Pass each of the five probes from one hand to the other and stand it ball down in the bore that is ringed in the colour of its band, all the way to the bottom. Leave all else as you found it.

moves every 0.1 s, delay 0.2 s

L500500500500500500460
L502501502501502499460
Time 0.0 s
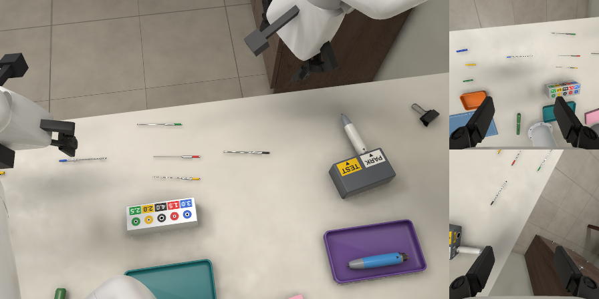C566 R527652361477597503442484580089e606563281 L435652317511599513599488503089e483558224

L505504504502505499460
L510507508504510497460
L514510512506515496460
L516511514507517496460
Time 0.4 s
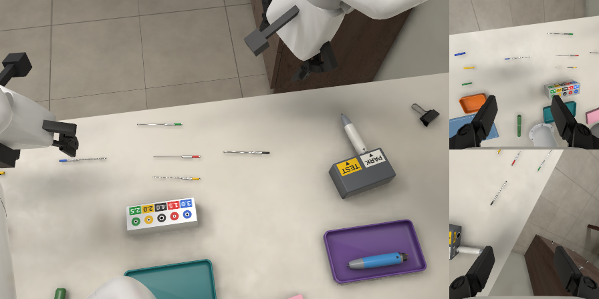C566 R527652361477597503442484580089e606563281 L436653318513598514599487499078e483558224

L517512514507518495460
L518512514508518495461
L517512514508518495500
L517512514508517495500
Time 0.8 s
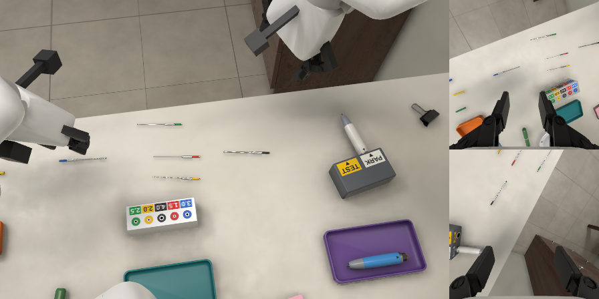C566 R527652361477597503442484580089e606563281 L443657323523596518595482474043e477556227

L517512514507517495500
L518512515507518495500
L518512514507518495500
L517511514508518495500
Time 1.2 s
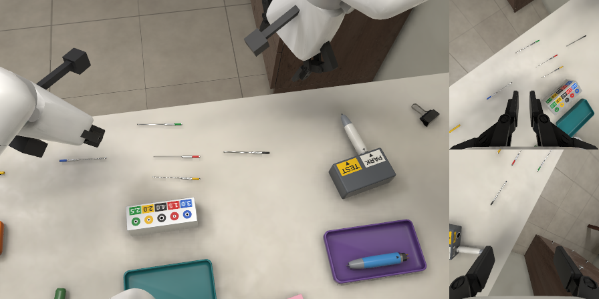C566 R527652361477597503442484580089e606563281 L449662329534592521584480450017e470554233

L517511514508517495500
L517512514508518495500
L517512514507518495500
L517512514507517495500
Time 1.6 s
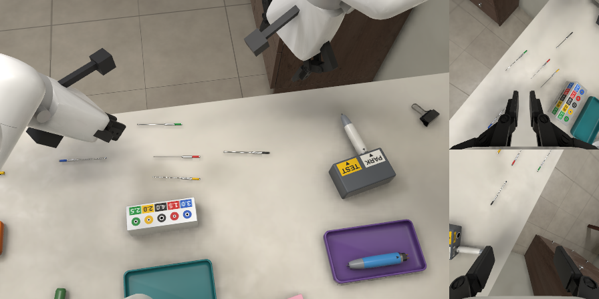C566 R527652361477597503442484580089e606563281 L456667335545587520568481429017e464553242

L517511514507517495500
L517512513508518495500
L517511514508518495500
L517512513507518495500
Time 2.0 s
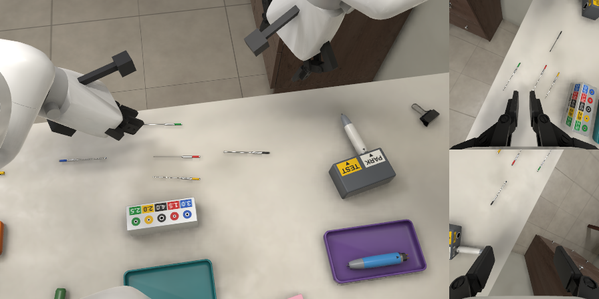C566 R527652361477597503442484580089e606563281 L463672340555582516547485413017e459554253

L517512514507518495500
L517512513507518495500
L517512513507517495500
L515512512507515496500
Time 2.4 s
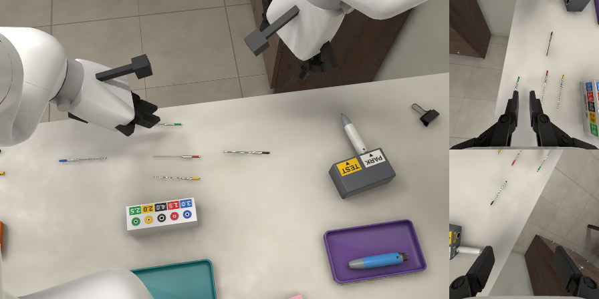C566 R527652361477597503442484580089e606563281 L470676346564577509523492403017e455557265

L512513509505512497500
L507512506503507498500
L503509502501503499500
L500505500
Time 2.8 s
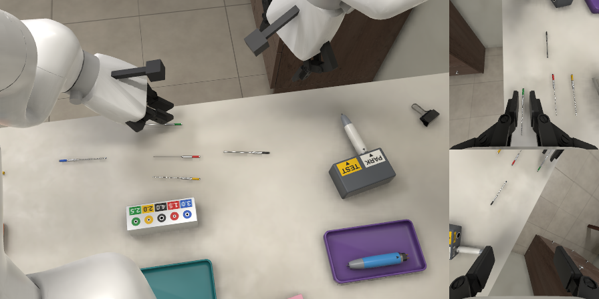C566 R527652361477597503442484580089e606563281 L475681350568573502503499400017e452562275

hold
hold
L500500500
hold
hold
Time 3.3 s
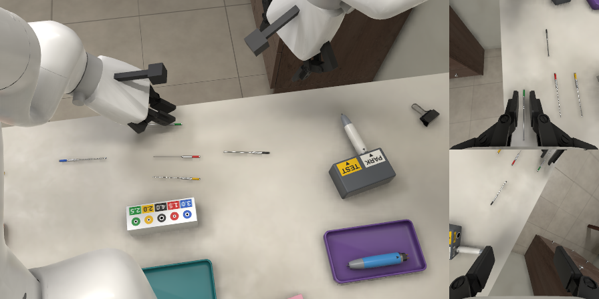C566 R527652361477597503442484580089e606563281 L476683350569573501502500400017e452563277

hold
L506504500
L512509500
L517513499500501500500
L514514500
L509512500
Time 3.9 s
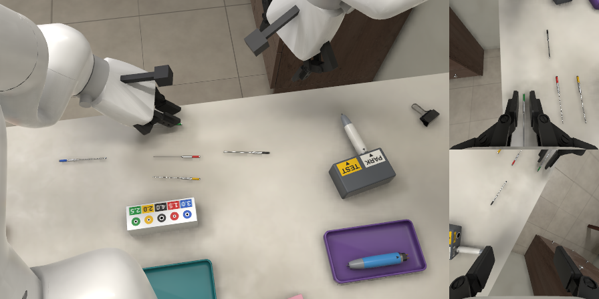C566 R527652361477597503442484580089e606563281 L479685350569572501502500400017e452564278

L505509500
L501505500
hold
L501502500500500500491
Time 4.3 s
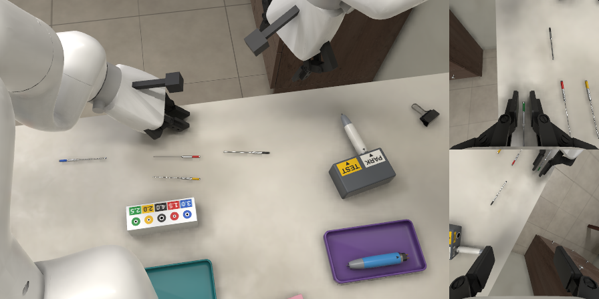C566 R527652361477597503442484580089e606563281 L482690350569573501501500400017e452565281

L501502500500500500491
L501502500500500500491
hold
L501502499500500500487
hold
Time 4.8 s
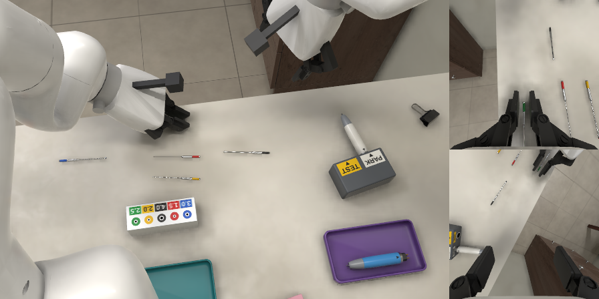C566 R527652361477597503442484580089e606563281 L482690350569573501501500400013e452566282

hold
hold
hold
hold
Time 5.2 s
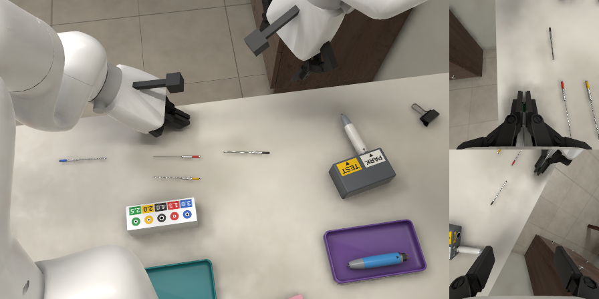C566 R527652361477597503442484580089e606563281 L482690350569573501501500400004e452566282

hold
hold
R496501496498500503460 L500496499
R491502491496500507460 L500489499500500499500
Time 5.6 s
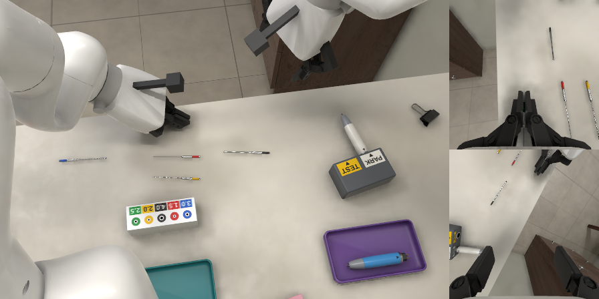C566 R527652361477597503442484580089e606563281 L482690350569573501501500400003e452566282

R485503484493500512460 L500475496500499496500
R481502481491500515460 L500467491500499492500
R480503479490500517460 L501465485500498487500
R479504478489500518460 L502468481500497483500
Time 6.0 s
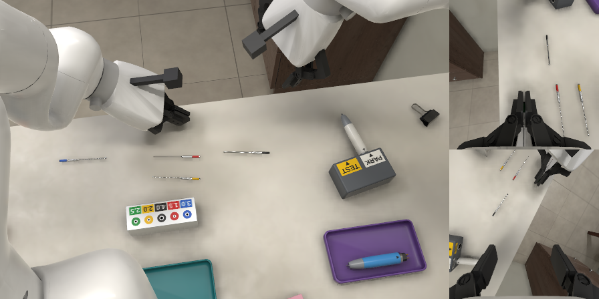C566 R523653357467594497444483581078e607563281 L482683349571570501502500400003e453564279

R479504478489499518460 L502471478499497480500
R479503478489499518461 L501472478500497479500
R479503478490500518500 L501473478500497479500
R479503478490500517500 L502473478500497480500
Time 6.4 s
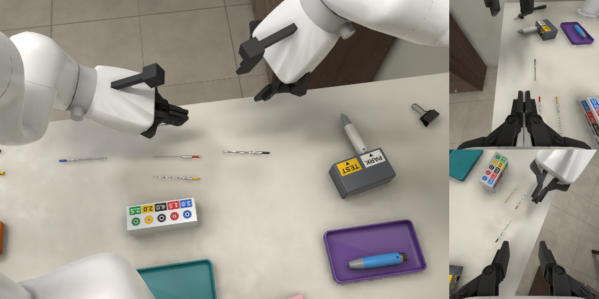C566 R515654348446582483447482583042e608563282 L483671342584553505506499400003e452560270

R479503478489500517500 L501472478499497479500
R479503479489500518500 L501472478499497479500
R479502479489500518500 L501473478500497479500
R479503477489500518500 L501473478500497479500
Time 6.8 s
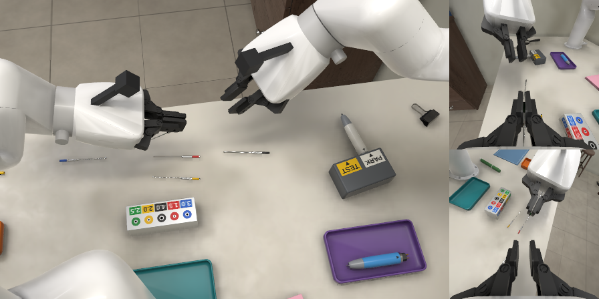C566 R507655340429565473452483586017e609564286 L484660333595530509510497401003e450559267

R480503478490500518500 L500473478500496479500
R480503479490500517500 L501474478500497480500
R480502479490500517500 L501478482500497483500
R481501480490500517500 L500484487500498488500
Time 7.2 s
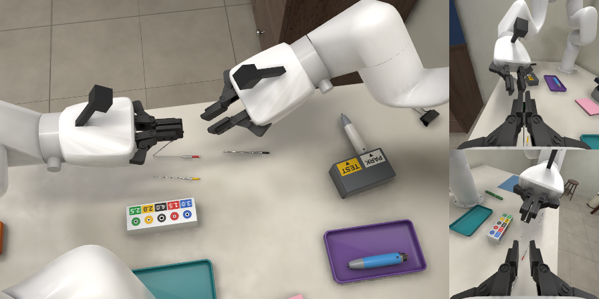C566 R498657331416541465455484588017e610568292 L484650324599503514514494401003e447558265

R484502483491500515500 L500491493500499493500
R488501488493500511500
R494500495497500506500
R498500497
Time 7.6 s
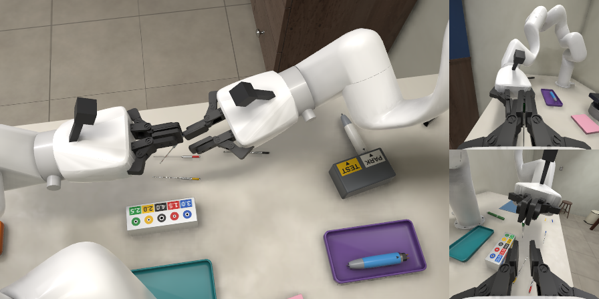C566 R491657323410518461458487590017e609575300 L485644320598489516515492401003e446559264

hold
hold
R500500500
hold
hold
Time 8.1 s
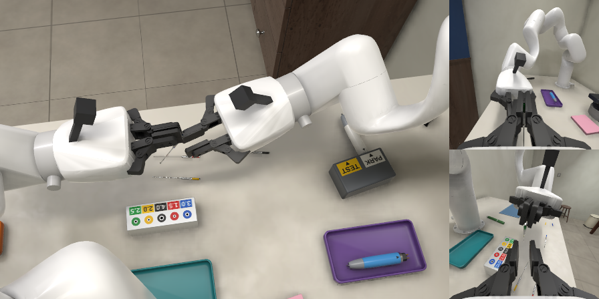C566 R490657322409515461459487590017e609577302 L485644320598489516515492401003e446559264

R497497498
R494494497
R492492495
R492493496
R494495497
R495496497
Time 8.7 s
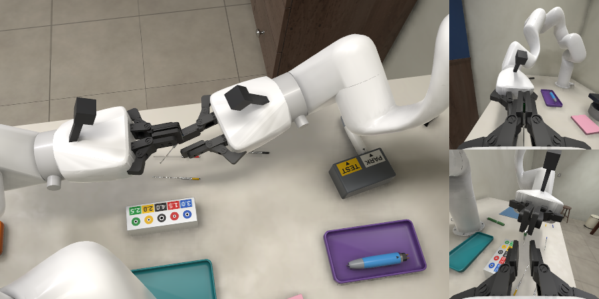C566 R488655321409515461459487590017e608576301 L485644320598489516515492401003e446559264

hold
hold
hold
R500500500500500500483
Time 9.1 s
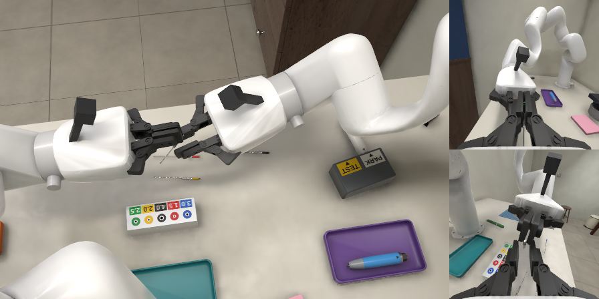C566 R487654320409515461459487590017e608575300 L485644320598489516515492401003e446559264

hold
hold
hold
hold
L499500500
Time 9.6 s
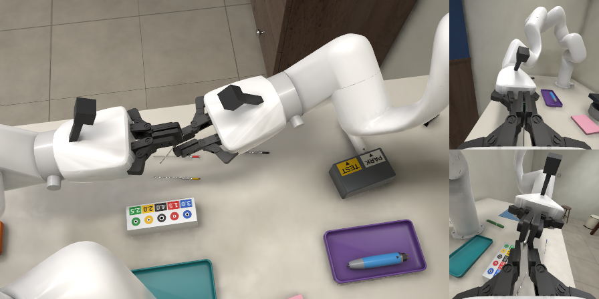C566 R486654320409515461459487590007e608575300 L485644320598489516515492401003e446559264

hold
hold
hold
hold
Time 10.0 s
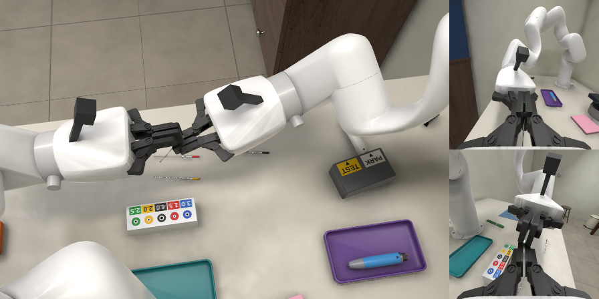C566 R486654320409515461459487590003e608575300 L485644320598489516515492401003e446559264

L500500500500500500512
hold
hold
hold
hold
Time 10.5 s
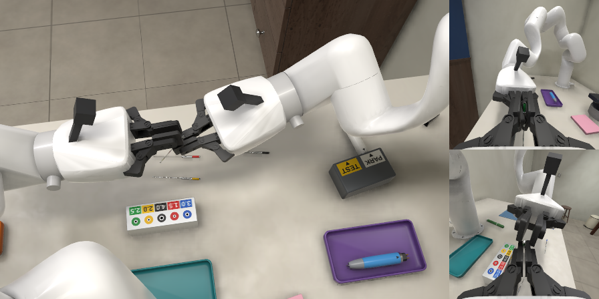C566 R486654320409515461459487590003e608575300 L484644320598489516515492401014e445559264

hold
R501501500 L499498500
R502502501500499500500 L496494500
R501505500501497498500 L490493499499500502500
R497506496504494495500 L481496498499499507500
R491506489506490492500 L474504497498498512500
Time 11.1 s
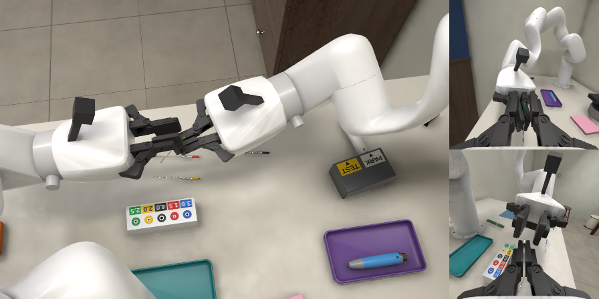C566 R487654320409515460458487590003e608576300 L484643320598489516515492401018e446558264

R486506486507488489500 L470515496498497516500
R485507486508488487500 L470524495497497518500
R484507484508487487500 L468527495497497520500
R483506484508487487500 L469527494497497520500
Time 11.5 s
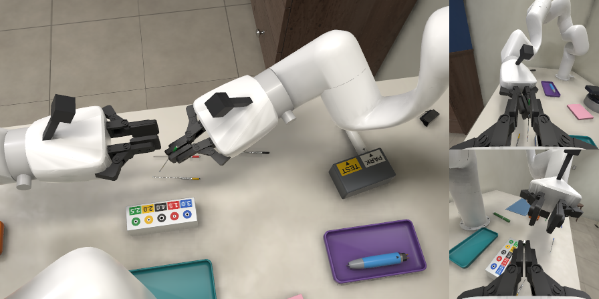C566 R484657317417526451447486584003e604576300 L475645319598503518519492402018e449556258

R484507485508486487500 L468527495497497521500
R484506484508486488500 L469527494497497520500
R484506483508486488500 L468526495497497520500
R484507484509487487500 L468527494497497521500
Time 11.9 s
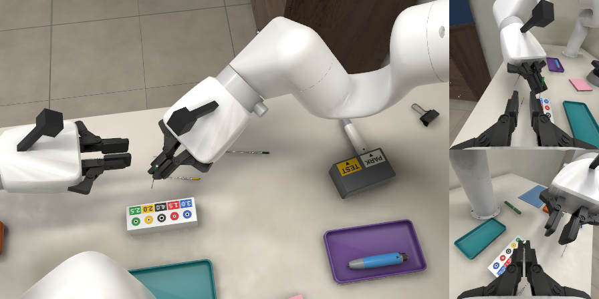C566 R478660311433545441430488571003e596579297 L462656316593530522525494403018e451555253

R484508485509487487500 L469526494497497521500
R486509486508488488500 L472523495497497518500
R487512487507489489500 L478518497498498515500
R490511491505491492500 L486513497499499510500
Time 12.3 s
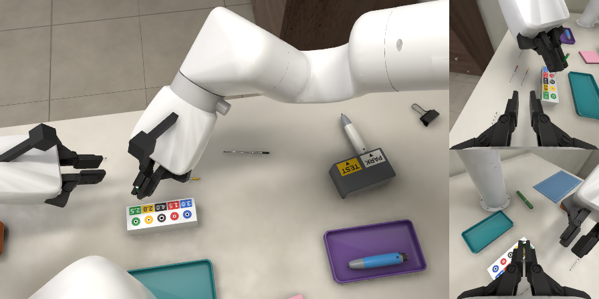C566 R471662304453562437417494555003e586584294 L450666314580554524530498405018e454554250

R494509494 L494506499
R499506500
R500503500500500500500
hold
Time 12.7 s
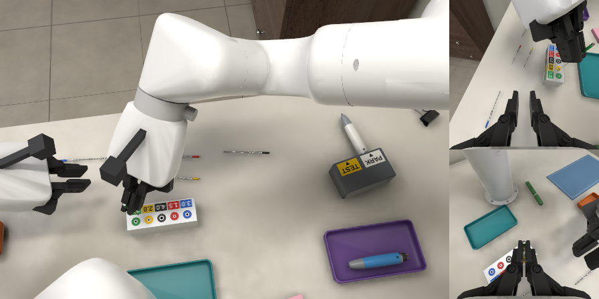C566 R467666300469571437410500544003e578591293 L443672313571565525532500405018e455554249

hold
R500500500
hold
hold
hold
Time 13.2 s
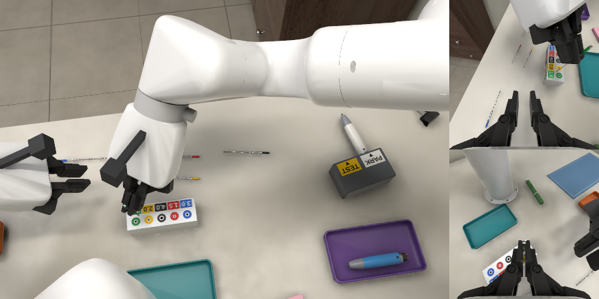C566 R467667300469571437410500544003e577592293 L443671313571566525532500405018e455554249

R500499500
R500498500499500501500
R499498499496500502500
R499500499493500503500
R499502498492500504500
R500502499493500504500
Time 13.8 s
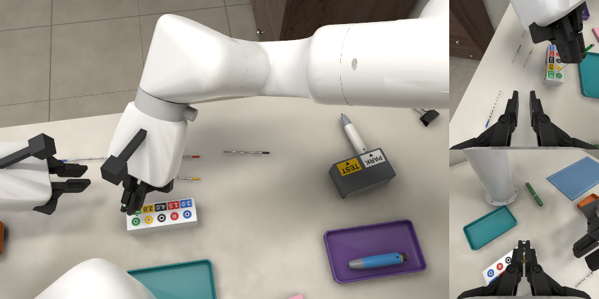C566 R467667300468568435410500544003e578592293 L443671313571566525532500405018e455554249

R499502500495500503500
hold
R500501501
hold
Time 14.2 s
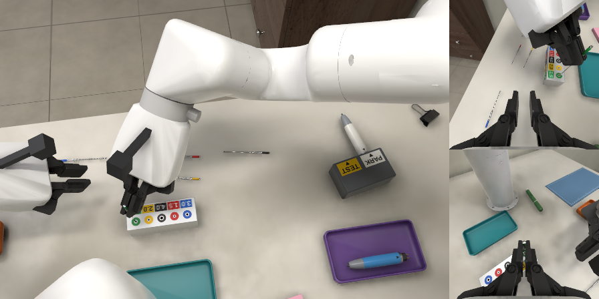C566 R467668300465561429410500544003e578595296 L443671313571566525532500405018e455554249

hold
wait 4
R500502500
R500505500
R500507500
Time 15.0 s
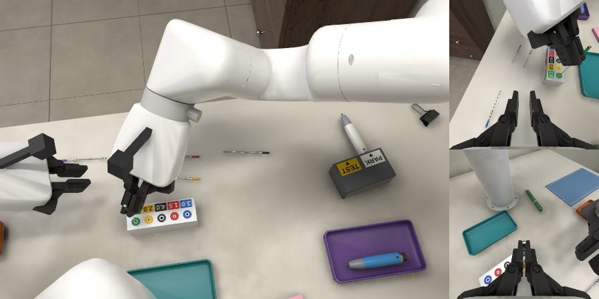C566 R467668300465561429410500544003e578595296 L443671313571566525532500405018e455554249

R500506500
R500504500
hold
hold
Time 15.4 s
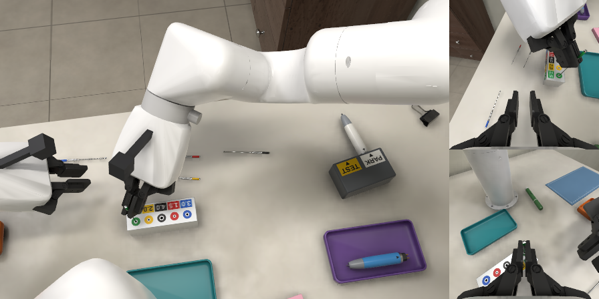C566 R467670300465561429410500544003e578596297 L443671313571566525532500405018e455554249

hold
R500504500
R500509500
R500514500
R500515500
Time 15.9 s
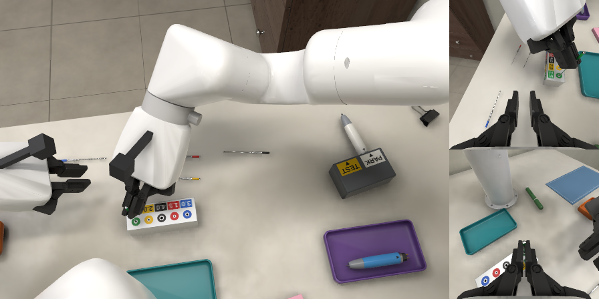C566 R467671300465561429410500544003e578597297 L443671313571566525532500405018e455554249

R500514500
R500511500
R500508500
R500505500
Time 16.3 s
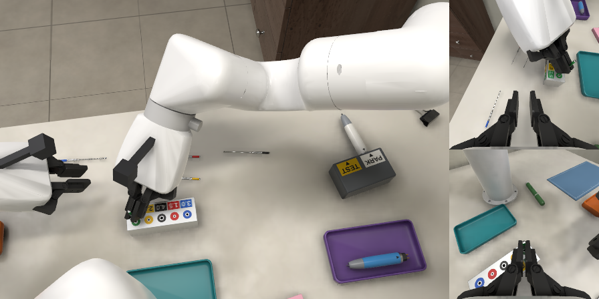C566 R467676300465561429410500544003e577599297 L443671313571566525532500405018e455554249

hold
hold
R500503500500500500512 L500493500
L500484500
L500470500
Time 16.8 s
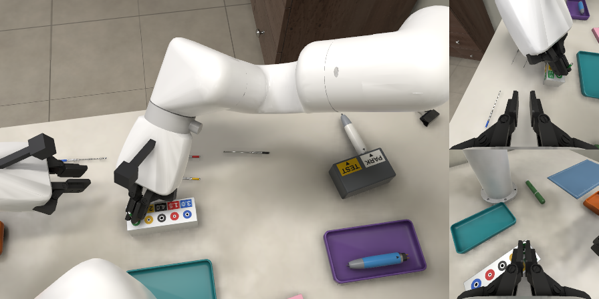C566 R467678300465561429410500544003e576600298 L443671313571566525532500405018e455554249

R501501500 L501462500
R502494503 L504460501499501501500
R504487507 L510466501499503502500
R513480511500502500500 L522478504499506504500e524502482
